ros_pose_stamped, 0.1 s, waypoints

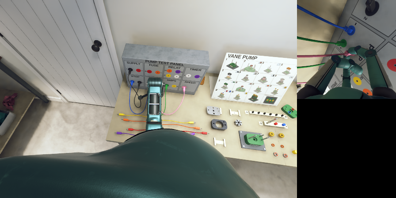R 591 134 953, 77 13 -63, 62 11 78, 21, tips 0 30 105, 12 7 149, -10 6 148. Base. Head 18 61. Camera 90 20 1689, 47 16 -87, 32 -95 0
pose: {position: {x: 0.5914, y: 0.1337, z: 0.9530}, orientation: {x: 0.581, y: 0.691, z: 0.327, w: 0.279}}
gripper: {position: 0.0205}
thumb: {thumb_x: 0.0000, thumb_y: 0.0298, thumb_z: 0.1054}
index: {index_x: 0.0123, index_y: 0.0071, index_z: 0.1490}
middle: {middle_x: -0.0101, middle_y: 0.0058, middle_z: 0.1475}
base: {forward: 0.0000, left: 0.0000, turn_left: 0.000}
head: {pan: 0.321, tilt: 1.057}

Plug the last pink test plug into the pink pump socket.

pose: {position: {x: 0.6005, y: 0.1350, z: 0.9534}, orientation: {x: 0.581, y: 0.690, z: 0.329, w: 0.281}}
gripper: {position: 0.0066}
thumb: {thumb_x: 0.0000, thumb_y: 0.0298, thumb_z: 0.1064}
index: {index_x: -0.0049, index_y: -0.0030, index_z: 0.1377}
middle: {middle_x: 0.0054, middle_y: -0.0033, middle_z: 0.1374}
base: {forward: 0.0002, left: 0.0000, turn_left: 0.000}
head: {pan: 0.319, tilt: 1.056}
